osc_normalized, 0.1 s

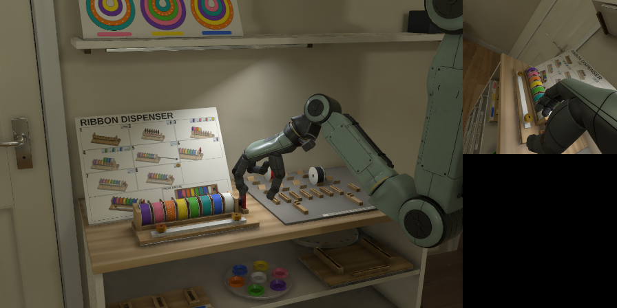R 519 76 113, 14 2 -99, 81 57 13, 50, tips 19 22 148, 30 91 150, 8 91 150, -13 48 80. Base. Camera -320 851 542, 74 -61 -28, -64 -77 0

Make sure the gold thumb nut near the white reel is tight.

[-0.058, -0.036, 0.051, 0.040, -0.004, -0.084, -0.18, 0.000, -0.016, 0.000, 0.000, 0.014, 0.000, 0.000, 0.014, 0.000, 0.000, 0.000, 0.000, 0.000, 0.000, 0.000]
